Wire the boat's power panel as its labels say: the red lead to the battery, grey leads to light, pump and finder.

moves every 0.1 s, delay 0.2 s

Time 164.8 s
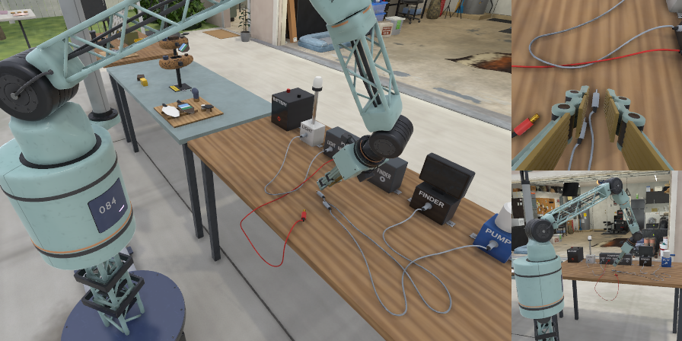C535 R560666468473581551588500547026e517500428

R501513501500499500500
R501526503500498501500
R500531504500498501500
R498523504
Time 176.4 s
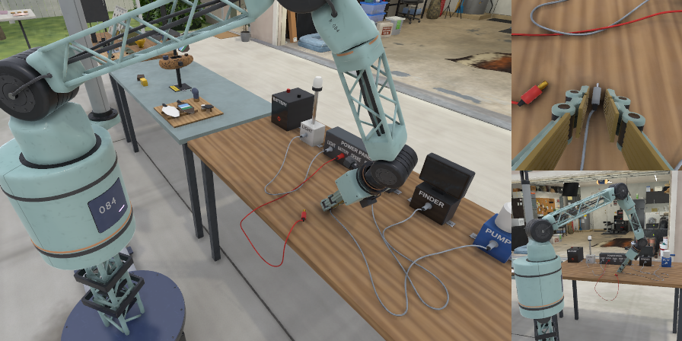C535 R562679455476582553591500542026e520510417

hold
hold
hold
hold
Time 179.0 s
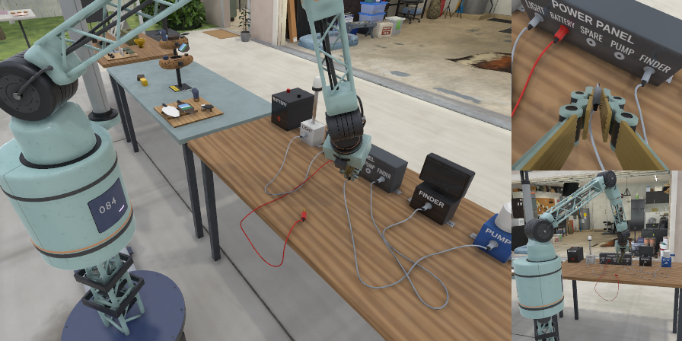C535 R584665480533582547581501441011e510487439

R517507515499516499500
R514505510500512499500
R509503506500508498500
R506501503500505499500
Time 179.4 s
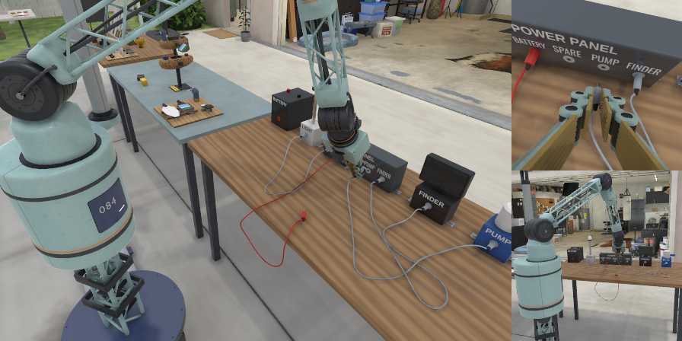C535 R592668487543583536563501422011e511489451

hold
hold
R500500501
hold
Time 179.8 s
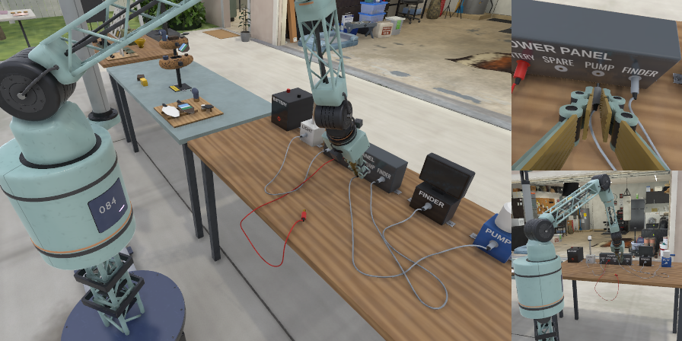C535 R594669488547582532556501417011e511490455

hold
hold
R504499504500500499500
R508499507500501499500
R508500507
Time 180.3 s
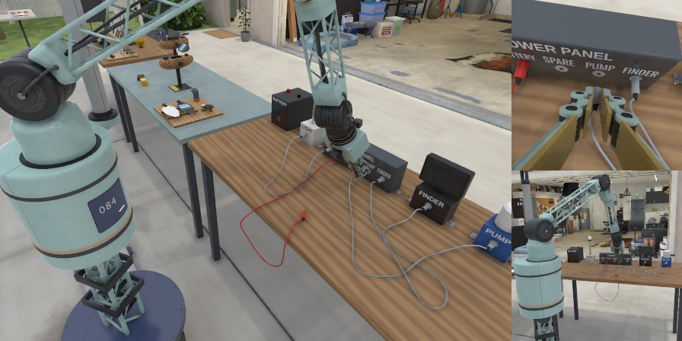C535 R594669489547582532556501417011e511490455

R507501505
R506500504
R506500504
R506499504
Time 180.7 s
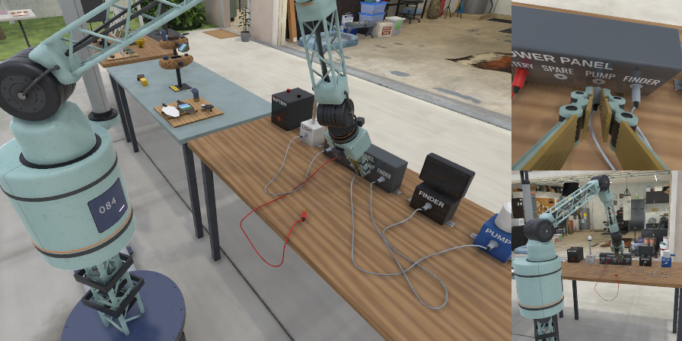C535 R597669491547582532556500417011e511491457

R508500505
R509500506
R510499507
hold
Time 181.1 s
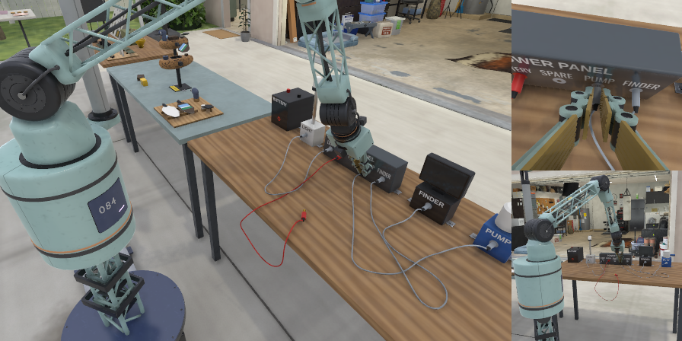C535 R599669492547583532556500417011e511492458

R507499505
hold
hold
R503500501
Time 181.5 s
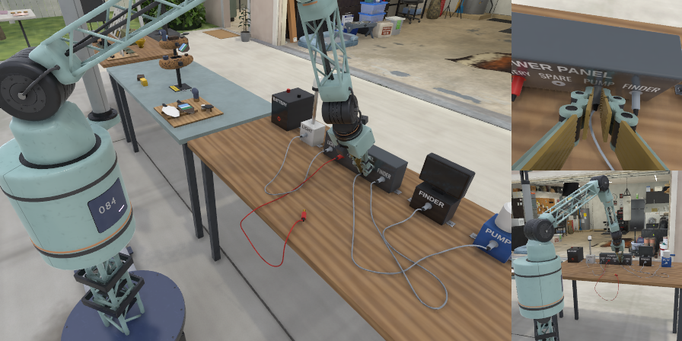C535 R600669493546583531555500417011e511492459

R499500499
R498499499
hold
hold
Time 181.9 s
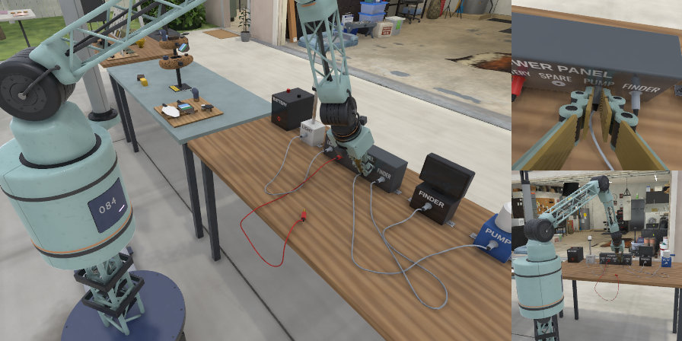C535 R600669493548582532556499417011e511492458

R498500499
R498500499500500500516
hold
hold
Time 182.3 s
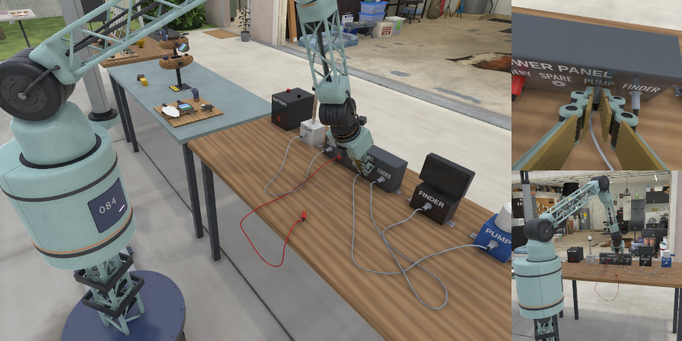C535 R599669493549581532555499417011e511492458

hold
hold
hold
R497495498500498500500
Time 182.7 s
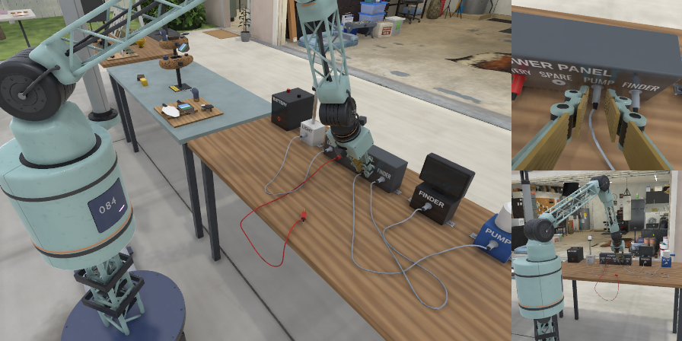C535 R599669492548582532556500417028e511492458

R491487493500494500500
R482479485500491500500
R472477476500488500500
R464481470500486501500
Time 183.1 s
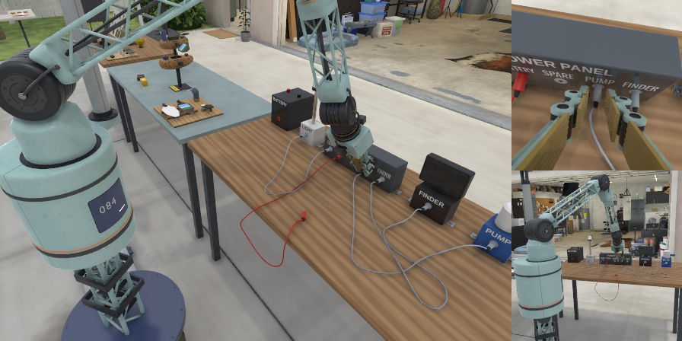C535 R598667492547582533559500419028e510490456

R461486465500486501500
R460492464501487502500
R459496464501488502500
R459499464501488502500
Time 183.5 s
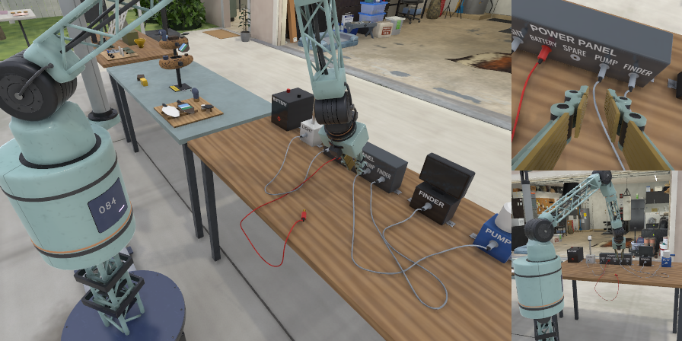C535 R584659480541582540572498430028e506480444

R459502464500488502500
R460503464500488502500
R459505463500489502500
R460507463500488502500
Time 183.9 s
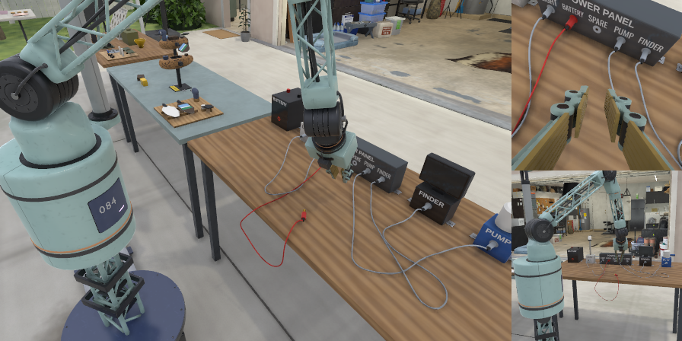C535 R568658466534582546582498442028e503476428

R460509463500487502500
R461511464500486502500
R461514465500485502500
R468514471500485501500
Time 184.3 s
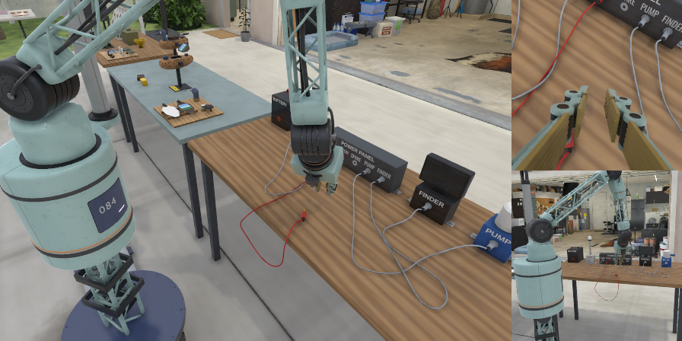C535 R552660451526582551590499456028e502476413

R479513480499486501500
R489510490499489502500
R496506496499493502500
R498503499
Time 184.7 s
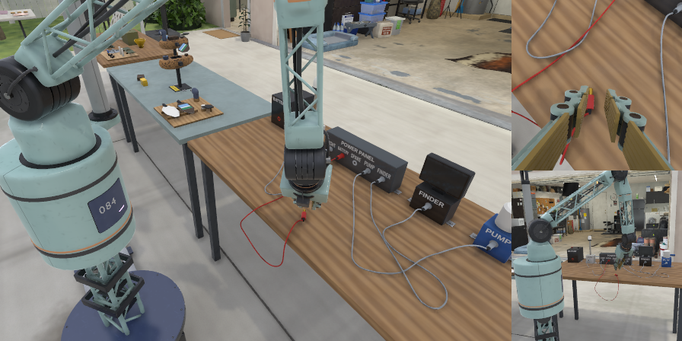C535 R539665439516582555597498474028e502480399

hold
hold
hold
R501513503
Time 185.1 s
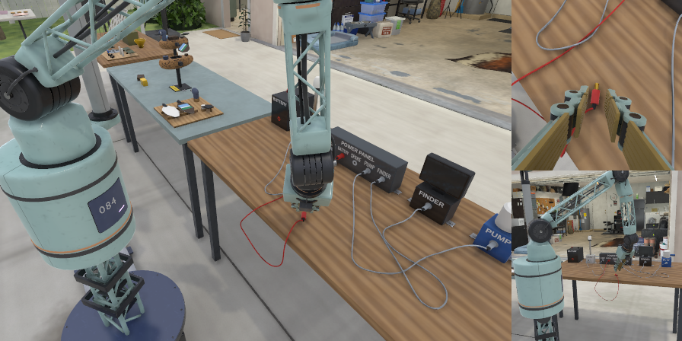C535 R537667438511583555598500480028e502482398

R501525506500501500500
R501529507
R501521505
R500513503
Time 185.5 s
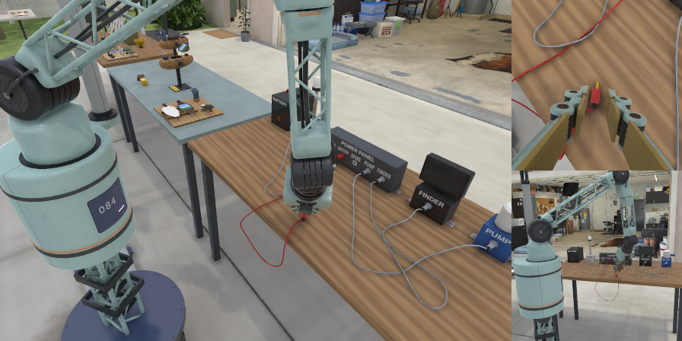C535 R538672439511583555598500480028e505486399

R501509502
R500504501
hold
hold
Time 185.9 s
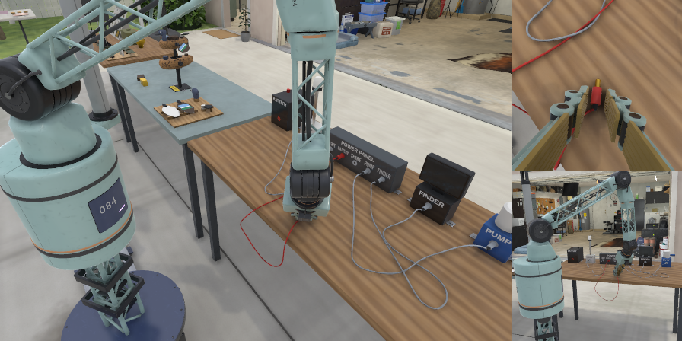C535 R538678441511583555598500480028e509492399

R500500500500500500472
hold
hold
hold
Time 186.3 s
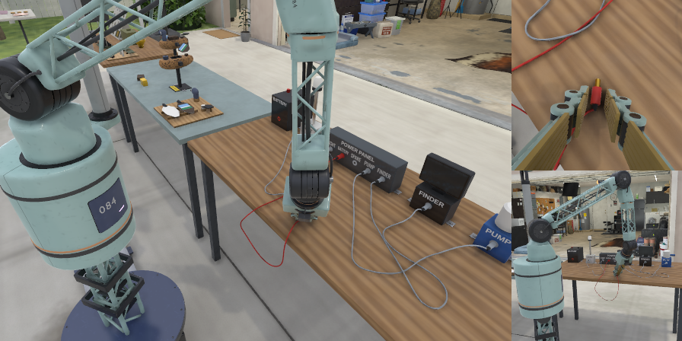C535 R538679441512583555598500480027e509493400

hold
hold
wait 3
R498490507500504500500
R496480516500508500500
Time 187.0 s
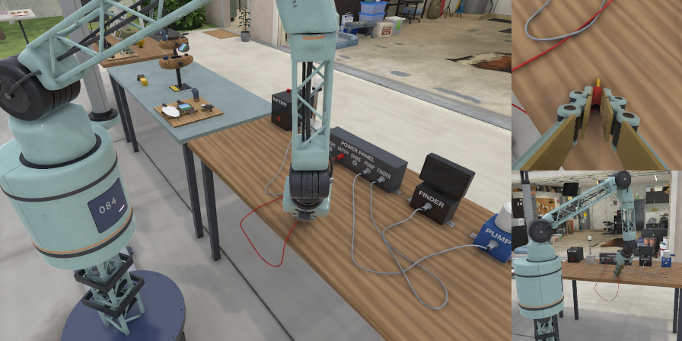C535 R538679441512583555598500480014e509493399

R492476531499510500500
R489479544499510500500
R487484552500509500500
R487487554501507500500
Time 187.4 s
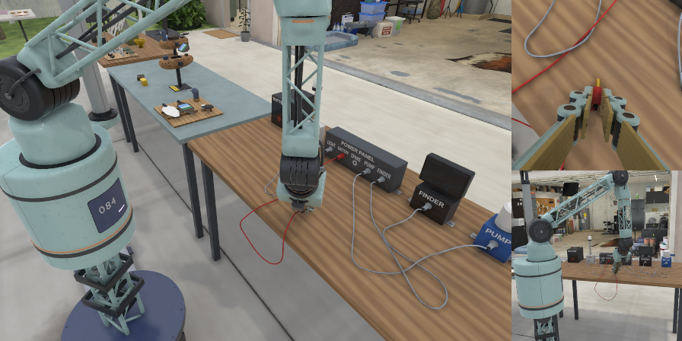C535 R537672447517583553596499470014e506485406

R488491554501506500500
R488493555502506501500
R487494555501506500500
R487496555501505500500
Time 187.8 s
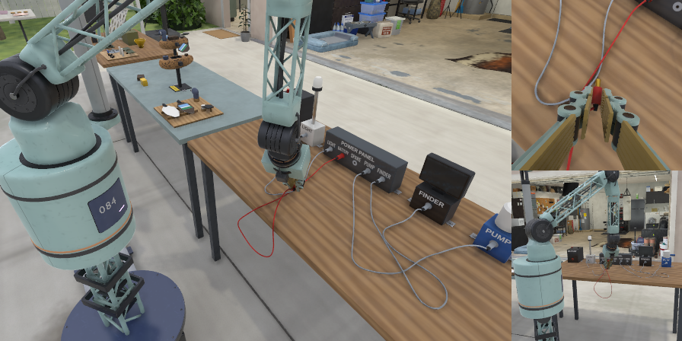C535 R532667469523583550591499459014e505478427

R488497555501505500500
R488497554501505500500
R488497555501505499500
R488498555501505499500
